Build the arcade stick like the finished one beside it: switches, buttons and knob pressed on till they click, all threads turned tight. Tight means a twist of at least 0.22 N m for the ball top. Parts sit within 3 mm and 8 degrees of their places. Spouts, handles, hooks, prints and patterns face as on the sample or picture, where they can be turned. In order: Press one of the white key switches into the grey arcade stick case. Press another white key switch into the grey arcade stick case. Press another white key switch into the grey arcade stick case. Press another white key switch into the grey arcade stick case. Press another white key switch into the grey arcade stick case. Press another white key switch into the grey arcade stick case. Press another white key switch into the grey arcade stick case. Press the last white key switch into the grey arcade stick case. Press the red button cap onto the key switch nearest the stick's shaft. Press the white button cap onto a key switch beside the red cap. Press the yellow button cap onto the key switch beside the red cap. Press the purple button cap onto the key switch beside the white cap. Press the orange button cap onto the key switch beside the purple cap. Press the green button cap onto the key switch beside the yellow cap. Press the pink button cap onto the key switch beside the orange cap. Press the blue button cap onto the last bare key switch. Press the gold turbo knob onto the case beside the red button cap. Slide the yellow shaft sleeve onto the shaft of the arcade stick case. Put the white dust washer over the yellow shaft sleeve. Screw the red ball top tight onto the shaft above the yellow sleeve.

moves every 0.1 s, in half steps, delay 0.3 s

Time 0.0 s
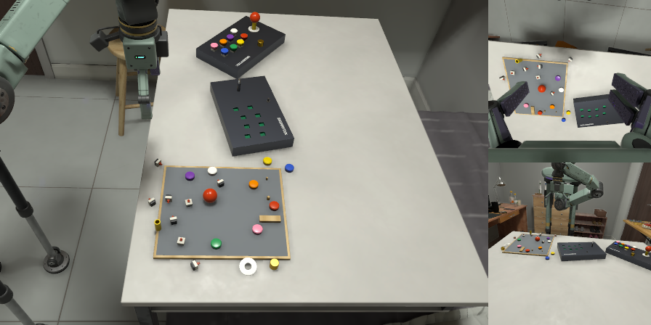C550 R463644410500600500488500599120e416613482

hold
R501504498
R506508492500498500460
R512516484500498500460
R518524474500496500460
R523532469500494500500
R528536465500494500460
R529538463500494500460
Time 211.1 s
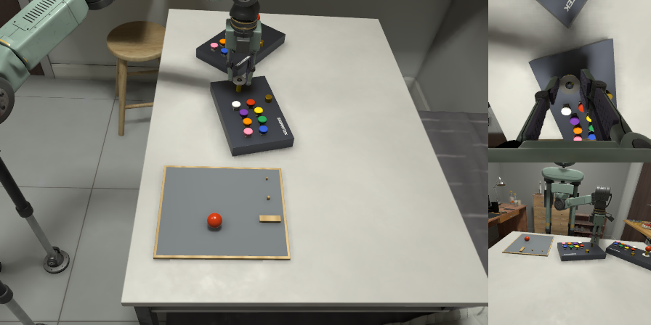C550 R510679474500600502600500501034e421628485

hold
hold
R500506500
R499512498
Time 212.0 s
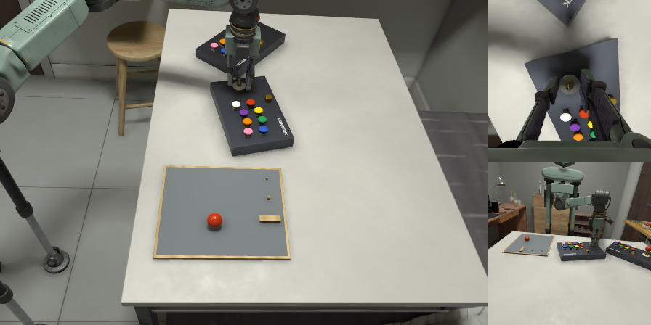C550 R510683474500600502600500501034e421630486

hold
R500500500
hold
R500500500500500500510
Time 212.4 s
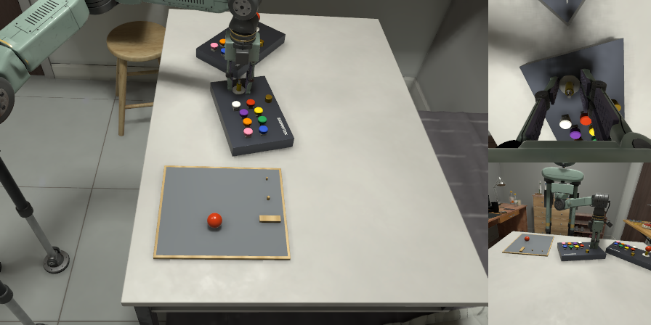C550 R510686474500600502600500501034e421631486

R500500500500500500508
hold
hold
hold
hold
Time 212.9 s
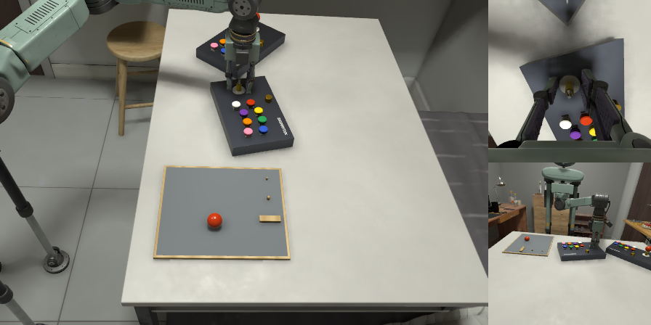C550 R510686474500600502600500501042e421631486

R500490500
R500478500
R499458498
R498448492
R496450470500504500500
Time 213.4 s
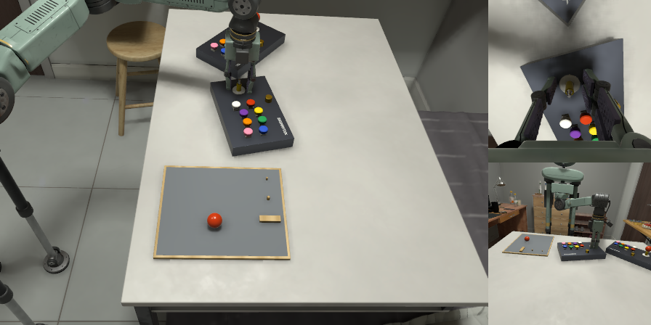C550 R510684474500600501600500501042e421630486

R495462445500508500503
R492482417500512500500
R490498401500514500500
R488506387498516501500
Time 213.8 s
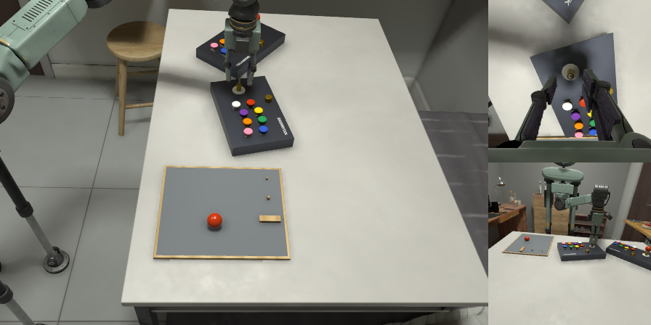C550 R509674468500600502600500498043e421625484

R490508387498516501500
R489510385498516501500
R487510385498516501500e535504476
R489510389498516501500e538506473
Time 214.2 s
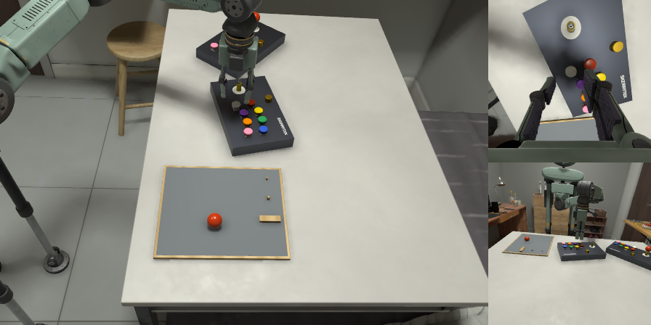C550 R507675447501600501599500488045e424623482

R488512387498518501500
R490510387498518501500
R488510387498516501500
R489510385498516501500
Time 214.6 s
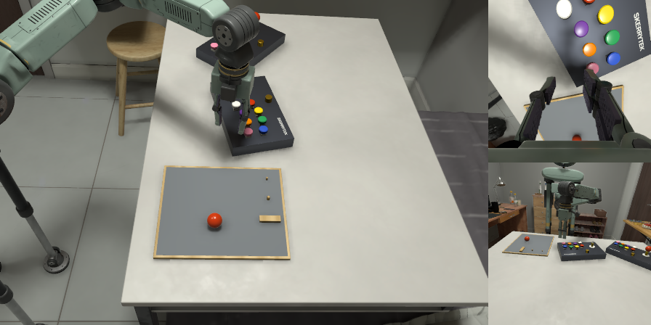C550 R504677423501600501597500476045e432623476

R488510387498516501500
R488510387500516500500
R488510387500516500500
R490508393500516500500e547508437
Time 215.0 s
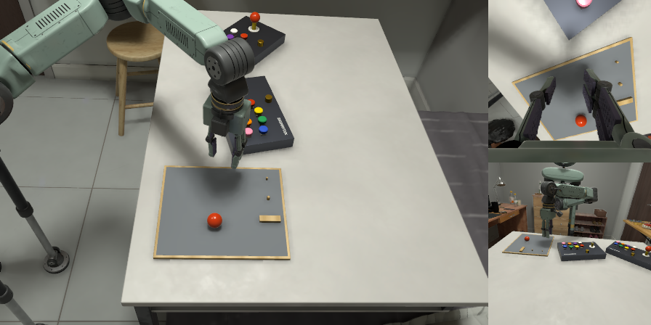C550 R502679399500600500593500464045e441623466

R491508399498514501500
R494508425498510501500
R495504452498508501500
R498502478
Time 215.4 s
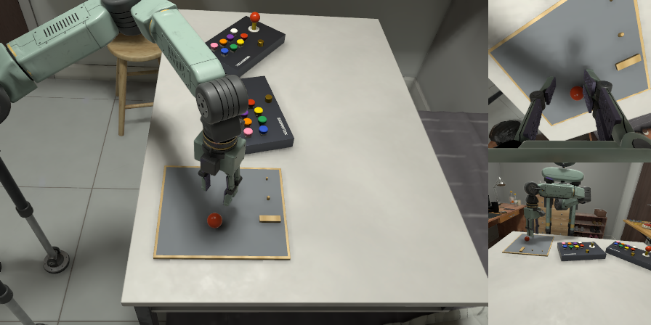C550 R499681377500600500589500454045e451624453

R498500492
hold
hold
hold
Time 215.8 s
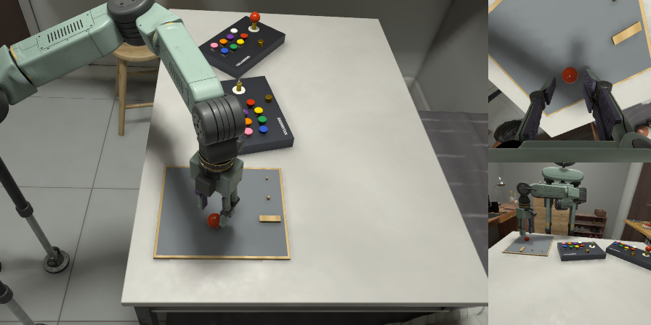C550 R498682370500600500587500451045e453624448

R502506499
R501512498
R501522498
R500530500
R500534500
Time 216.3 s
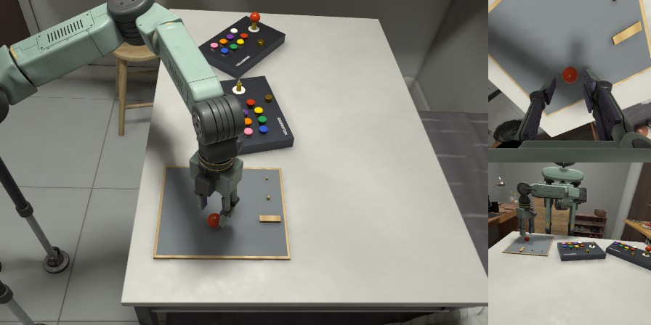C550 R499682370500600500587500451045e453625448

R500532500
R500524500
R500516500500500500478
R500508500
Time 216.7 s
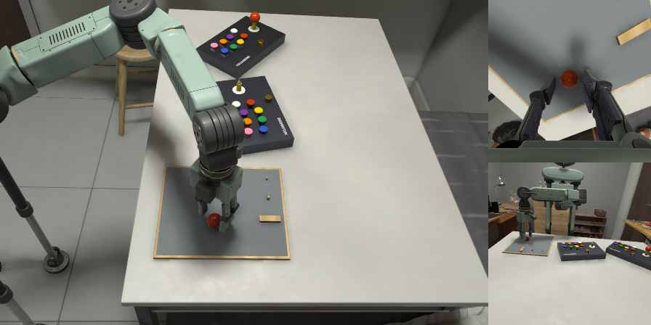C550 R499688370500600500587500451045e454627449

hold
R498502501
hold
hold
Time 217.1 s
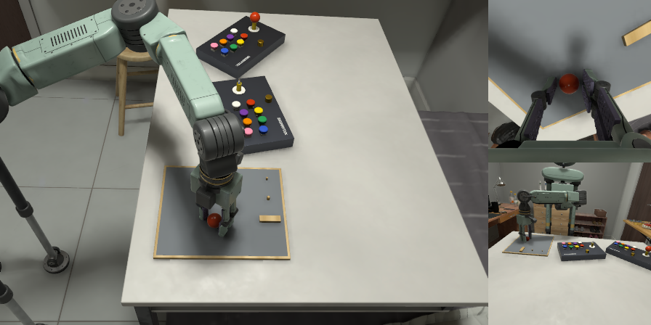C550 R499691370499600500587500451035e454628449

hold
R500492500500500500490
R501482502
R502468514500496500500
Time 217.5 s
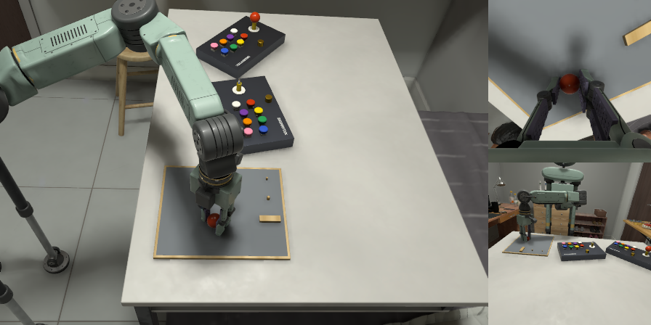C550 R498691370500600500587500451029e454628449

R504460530500490500500
R507464556500482500500
R509474580500474500500
R510482599500468500500
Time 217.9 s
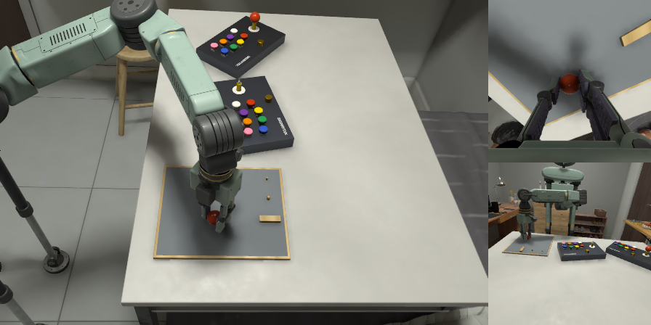C550 R499687372500600500588500453029e452625451

R510484605500466500500
R511486609502466499500e454498558
R510488607502466501500
R511488609501466502500
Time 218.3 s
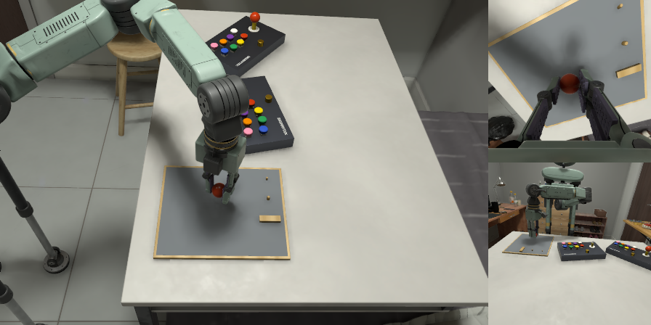C550 R501681389500600499596500471029e444622462

R513486608500466500500
R511486609500466500500
R510486605502466499500
R512486605502466499500
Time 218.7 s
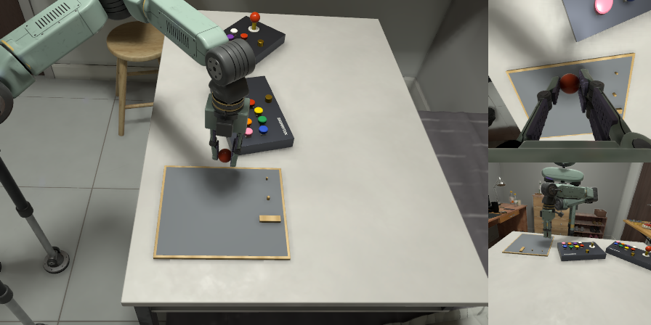C550 R503679411500600499600500495029e434622473

R512486606502466499500
R511488609500466500500
R511488609500466500500
R511488609502466499500
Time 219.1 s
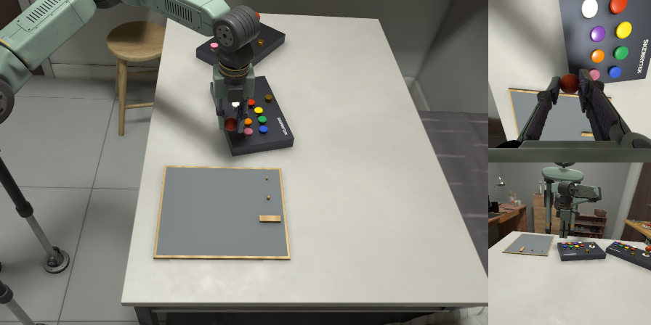C550 R506676433500600500598500519029e426621479

R512488605502466499500
R511492603502468499500
R510496589500472500500
R507500564500480500500
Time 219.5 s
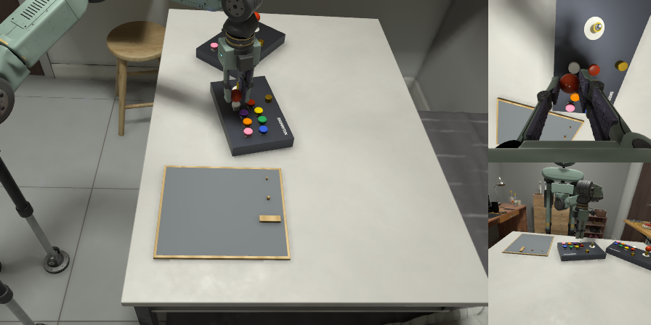C550 R508673456500600500590500543029e421620482

R503502541502486499500
R501504518
hold
hold
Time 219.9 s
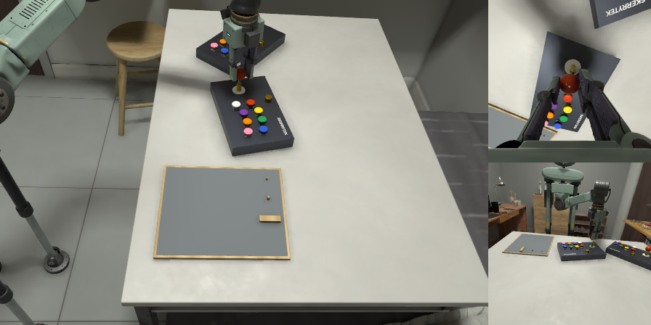C550 R510672472500600499581501558029e420621483

hold
hold
R500504494e503512503
R501510489e503512503
R502516491
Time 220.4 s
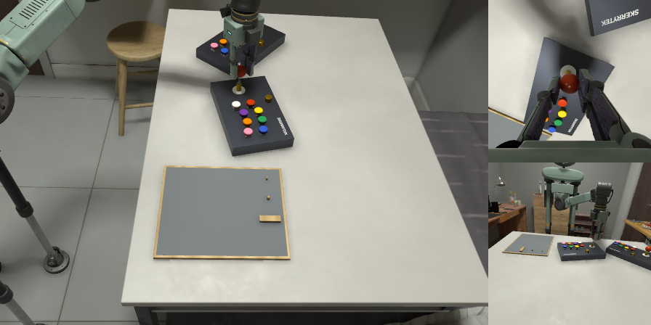C550 R510673474500600500580500560029e420621483

R501514498
R500514500
R498514501
R500516500
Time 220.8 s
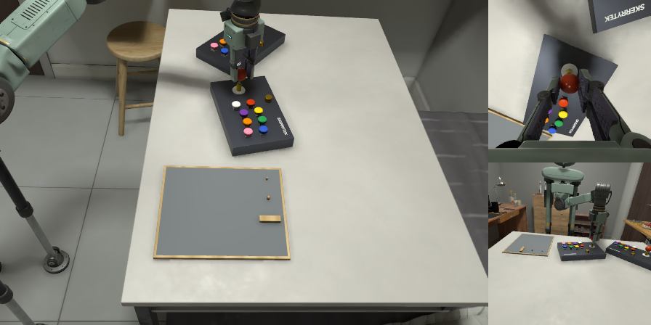C550 R510675472500600500580500560029e421623484

R502516499
hold
hold
R502502499
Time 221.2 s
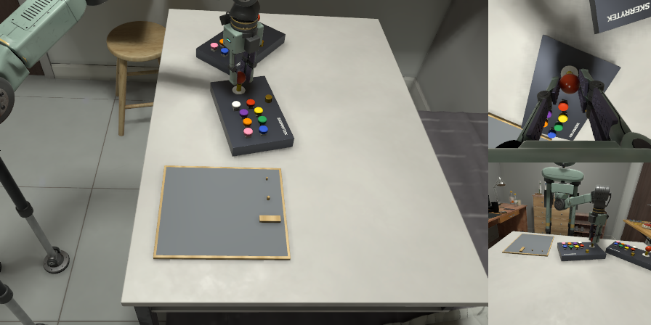C550 R510677473500600500580500560029e421624484

R502500499498508501500
R502500499498544501500
R501500498500586500500
R501500498498610501500
R504500499498614501500
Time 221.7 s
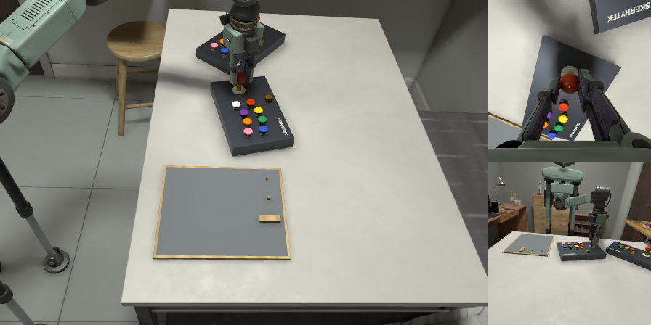C550 R510677473500600500583500556029e421624484

R504500499498616501500
R504500499500610500500
R503500497500586500500
R503500497500556500500
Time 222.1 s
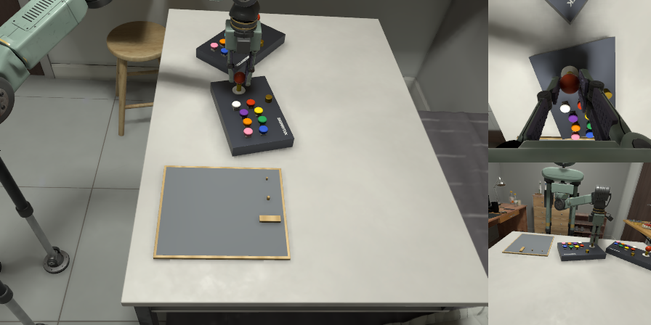C550 R510677473500600500599500485029e421627485

R503500497500542500500
R503500497500540500500
R503500497500538500500
R503500497500542500500
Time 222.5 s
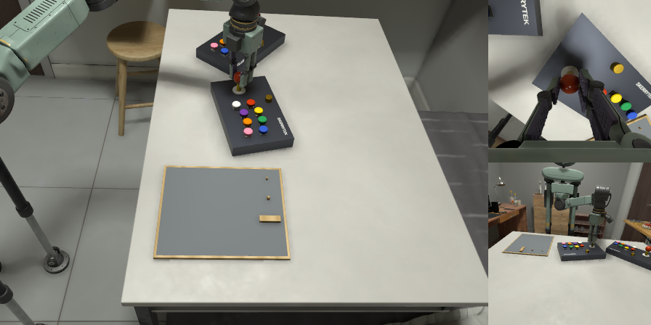C550 R510677473500600500577500436029e421629486

R503500497500568500500
R503500497500596500500
R503500497500612500500
R503500497500608500500
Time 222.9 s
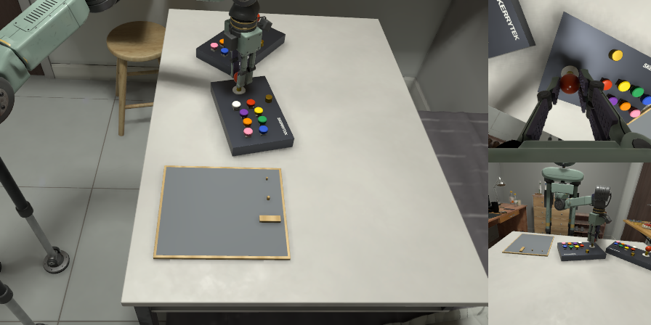C550 R510677473500600500555500417029e421630486

R503500497500586500500
R503500497500560500500
R503500495500544500500
R503500495500540500500
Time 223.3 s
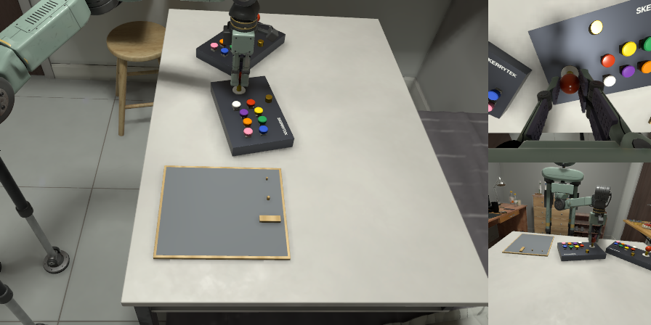C550 R510678473500600500485500401029e422632486

R503500495500538500500
R503500495500544500500
R503500495500568500500
R503500495500592500500
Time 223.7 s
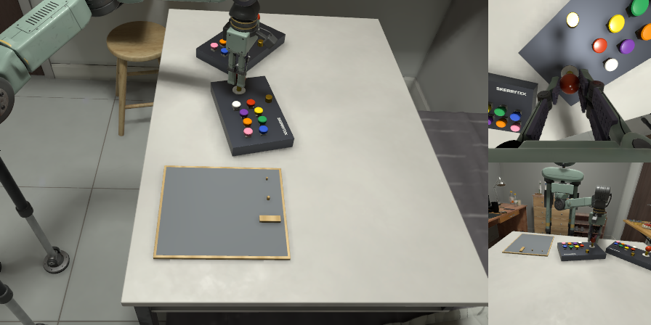C550 R510678473500600500455500411029e422632486

R503500495500582500500
R503500495500558500500
R503500495500542500500
R503500495500538500500
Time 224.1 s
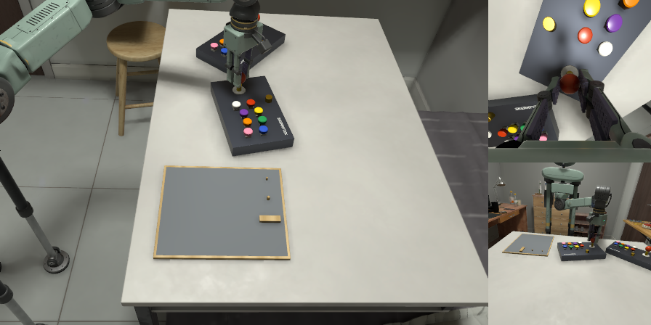C550 R510678473500600500418500443029e422633486

R503500495498538499500
R501500496498544499500
R501500496500568500500
R501500496500596500500
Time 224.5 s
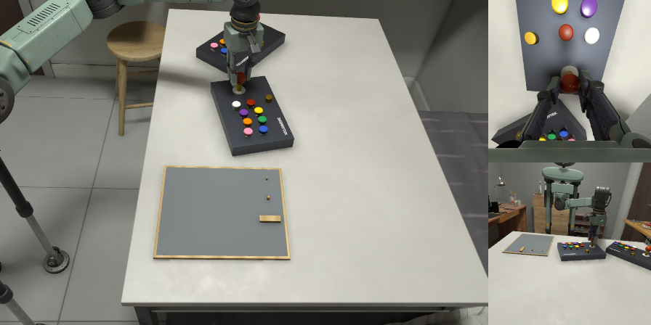C550 R510678473500600500404500473029e422634486

R501500496498612501500
R501500496498614501500e499492498
R501500496498612501500
R501500496500616500500
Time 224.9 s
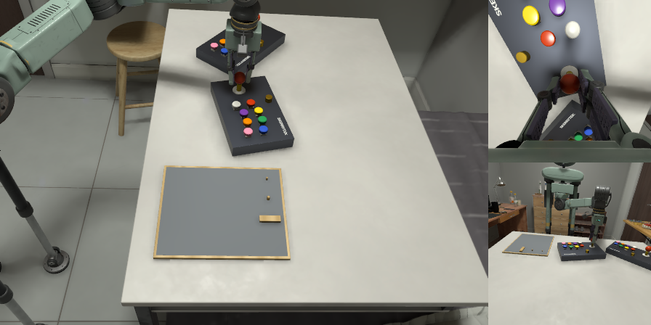C550 R510678473500600501403500523029e423635486

R501500496500616500500
R501500496498608501515
R501500496498570501500
R501500498500528500500
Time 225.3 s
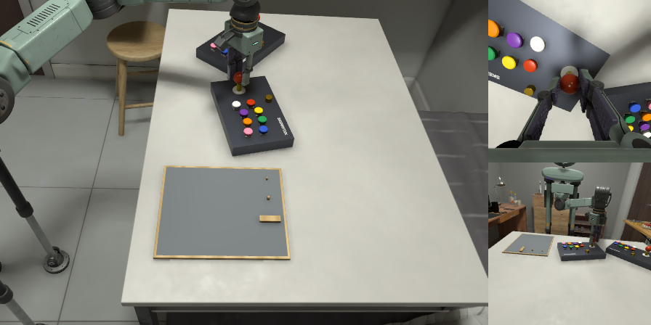C550 R510678473500600500449500586029e422634486

hold
hold
hold
R500500500500494500500
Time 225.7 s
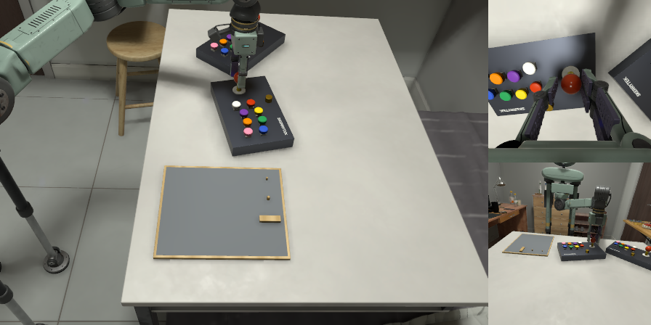C550 R510678472500600500487500599044e423635486

R500500500500456500500
R500500500500414500500
R500500500500392500500
R500500500500388500500
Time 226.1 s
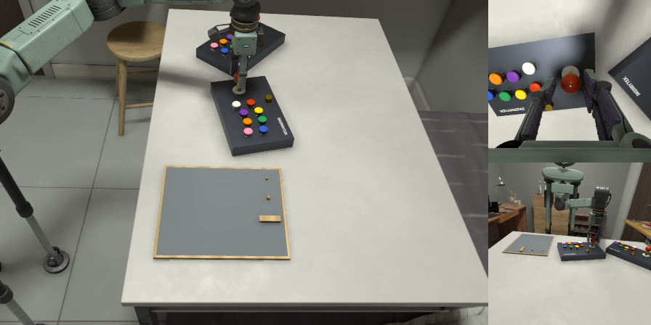C550 R510678472500600500483500599044e423635486

R500500500500388500500
R500500500500388500500
R500500500500386500500
R500500500500388500500
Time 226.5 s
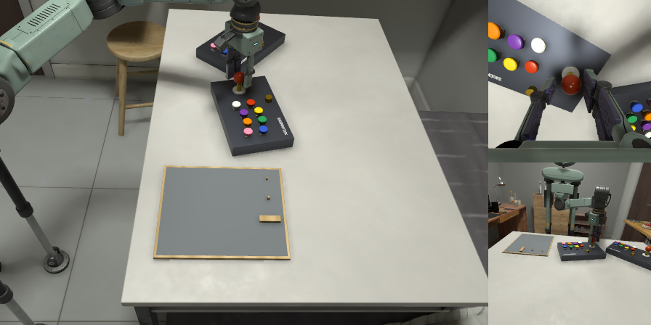C550 R510678472500600500420500560044e422633486

R500500500500390500500
R498500501500388500500
R498500501500386500500
R500500500500388500500
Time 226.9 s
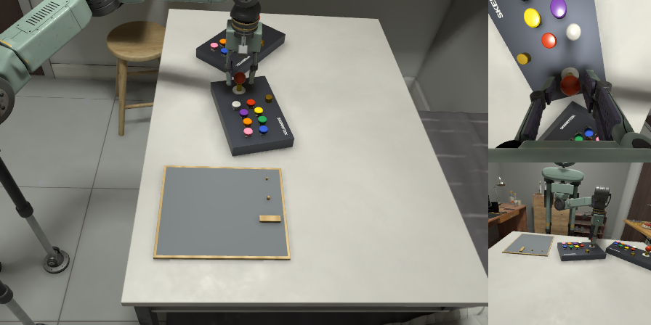C550 R510678472500600500401500484044e422631485

R500498500500388500500
R500498500500388500500
R500500500500388500500
R501500502502386499500
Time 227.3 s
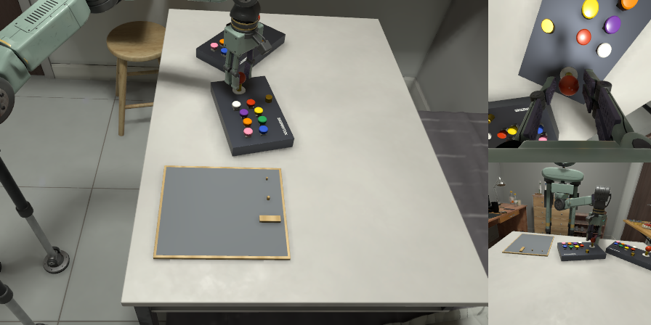C550 R510678472500600500444500417044e421628485

R500500500500388500500
R500500500500388500500
R500500500500386500500
R500500500500388500500
